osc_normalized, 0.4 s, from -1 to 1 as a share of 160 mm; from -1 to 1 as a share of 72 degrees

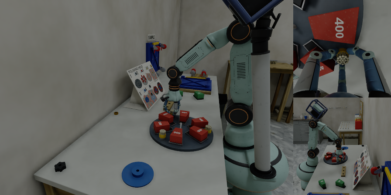R 305 -43 43, -1 -1 -100, 49 -87 0, 24, tips 0 -19 146, 18 11 146, -18 10 146. Base. Camera 152 868 499, 31 -88 -36, -94 -33 0

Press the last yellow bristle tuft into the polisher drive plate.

[0.000, 0.000, -0.067, 0.000, 0.000, 0.000, 0.86, 0.000, 0.000, 0.000, 0.004, -0.007, 0.004, 0.000, 0.000, 0.000, 0.000, 0.000, 0.000]
